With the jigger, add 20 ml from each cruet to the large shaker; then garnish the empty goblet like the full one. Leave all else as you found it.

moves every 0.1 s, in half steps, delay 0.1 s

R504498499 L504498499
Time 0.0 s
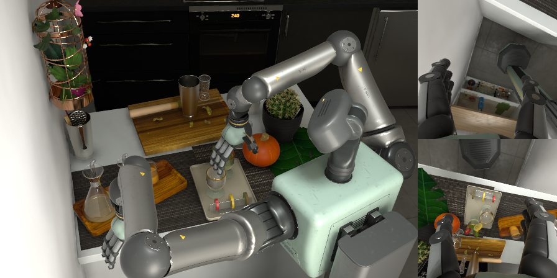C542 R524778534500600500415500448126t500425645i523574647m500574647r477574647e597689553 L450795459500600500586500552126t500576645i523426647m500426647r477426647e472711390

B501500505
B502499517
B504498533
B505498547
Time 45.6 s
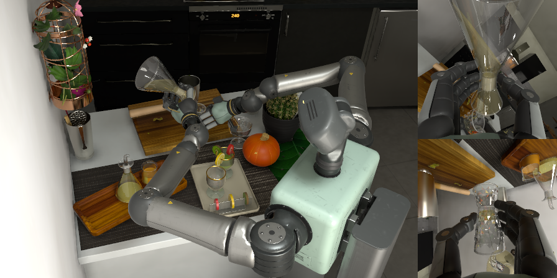C542 R494800610420554526469499405032t500475645i523521646m500525647r477521646e625743607 L475764602469495595565426518028t500525645i523473646m500479646r477478646e463758463

hold
hold
hold
hold
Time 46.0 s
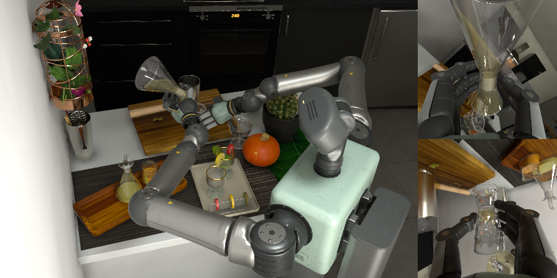C542 R494800610420554526469499405032t500475645i523521646m500525647r477521646e625743607 L475764602469495595565426518028t500526645i523473646m500479646r477478646e463758463

hold
hold
hold
hold
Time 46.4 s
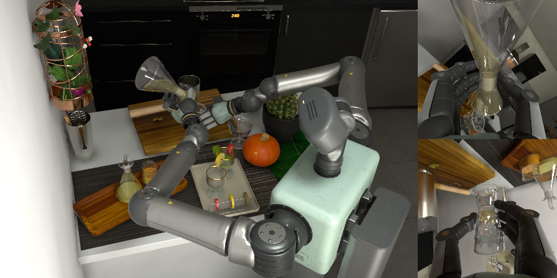C542 R494800610420554526469499405032t500475645i523521646m500525647r477521646e625743607 L475764602469495595565426518028t500526645i523473646m500479646r477478646e463758463

hold
hold
hold
hold
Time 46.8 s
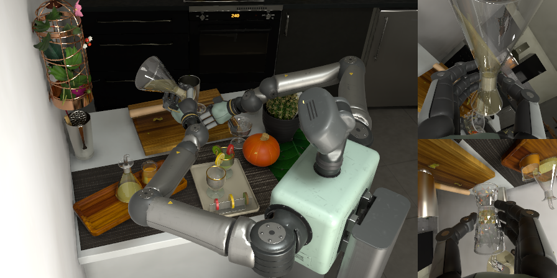C542 R494800610420554526469499405032t500475645i523521646m500525647r477521646e625744607 L475764602469495595565426518028t500526645i523473646m500479646r477478646e463758463

hold
hold
hold
hold
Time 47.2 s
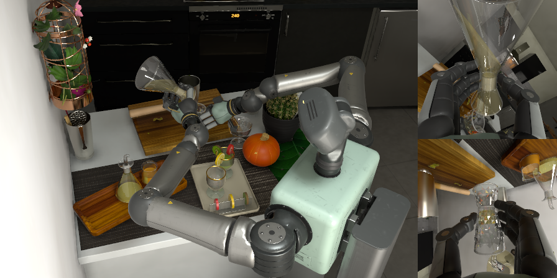C542 R494800610420554526469499405032t500475645i523521646m500525647r477521646e625743607 L475764602469495595565426518028t500526645i523473646m500479646r477478646e463758463

hold
hold
L500498494501500499500
L493506493505500487500
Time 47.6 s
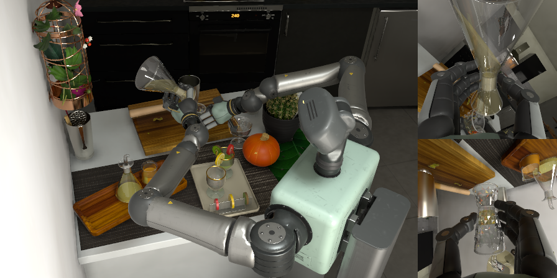C542 R494800610420554526469499405032t500475645i523521646m500525647r477521646e625744607 L475764602469495595565426518028t500526645i523473646m500479646r477478646e463758463

L486514491507500475500
L482518489510500469500
L483520491510500466500
L486520491510500466500
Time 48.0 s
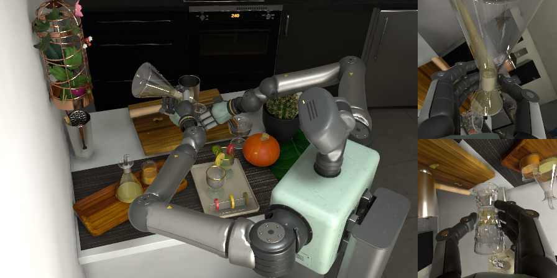C542 R494800610420554526469499405032t500475645i523521646m500525647r477521646e625743607 L472767601468496595552416514028t500526645i523473646m500479646r477478646e463763461

L488516492510500469500e503524494
L489516491510500469500
L490514493508500468500
L490518493508500468500
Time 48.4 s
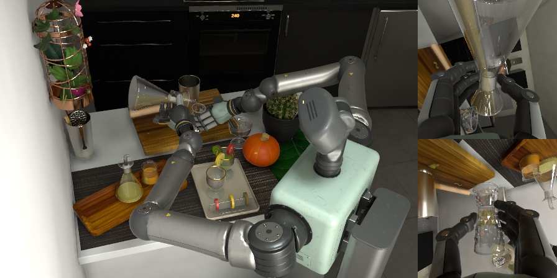C542 R494800611420554526469499405032t500475645i523521646m500525647r477521646e625744607 L469772600468497595529405507028t500526645i523473646m500479646r477479646e463770459

L490514493510500469500
L493514493510500469500
L496512493507500472500
L499506496504500483500
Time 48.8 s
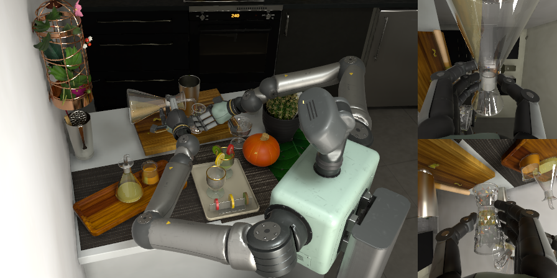C542 R493800610420554526469499405032t500475645i523521646m500525647r477521646e625744607 L466776600467499595504400501028t500526645i523473646m500479646r477479646e464777457

hold
hold
hold
R486490523489510502500 L475476464507496490500
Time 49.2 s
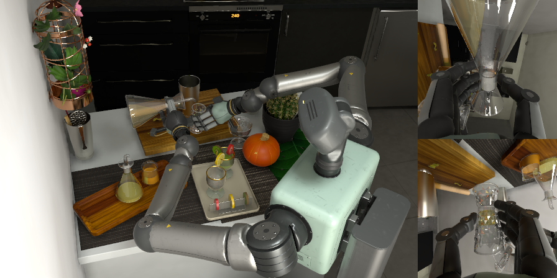C542 R494800610420554526469499405032t500475645i523521646m500525647r477521646e625744607 L466777600467501595495400499028t500526645i523473646m500479646r477479645e465779457

R471484554477520502500e459482505 L448456434514494477500
R463480564473524503500e453480505 L430448421515494470500
R463480561474524505500e457486504 L432450424515494470500
R468480565473526506500e455492504 L435448424517494471500
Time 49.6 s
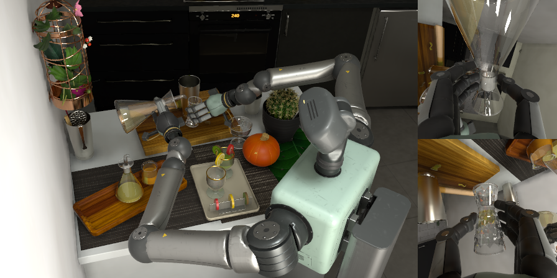C542 R489798620422556528458486410032t500475645i523521646m500525647r477521646e619741607 L457770589464499593480402491028t500526645i523473646m500479646r477479645e462779447

R469482564473524506500r500495498e450488502 L442446428515494472500
R469480567473524506500e449490501 L439448428517494471500
R468478565473524506500 L438448427517494471500t500480494m500514495r500511497
R465480565472524504500 L437456425515494470500
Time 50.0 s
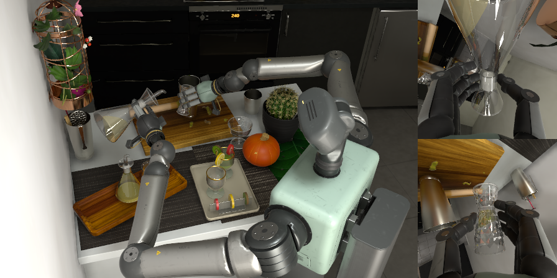C542 R481795635425559530444466424032t500475645i523521646m500525647r477521646e610739608 L443760574460497591458412478028t500526645i523473646m500479646r477479645e459779432

R466482561473524503500 L441462430515494470500
R472484558473524506500 L443478433515494470500
R479484554474520507500 L450490440517494471500
R490490548471518507500 L458506446517492471500
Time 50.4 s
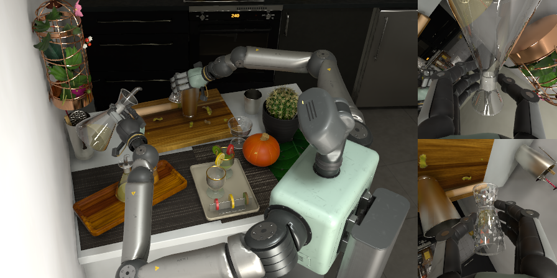C542 R474791650428563530434449445032t500475645i523521646m500525647r477522646e599738607 L429753559455497589439428467029t500526645i523474646m500480646r477479646e458778420

R497492538468516510500 L462520450515492470500
R506498530468512513500 L465538456515494470500
R512500522470508514500 L469550460515494470500e514522474
R515500516468506516500 L473568465515494470500e517528477
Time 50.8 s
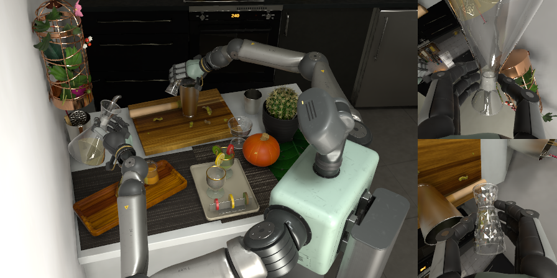C542 R472791659426564523433434466032t500475645i523521646m500525647r477522646e594740607 L420758549450498587426448456029t500526645i523474646m500480646r477479646e460782411

R514500512468506516500 L480578469515494470500e519536482
R512500510468506516500 L481588471517492468500e523542487
R510496507468504516500 L481588474517492468500
R508496506468502516500 L484590477514494471500
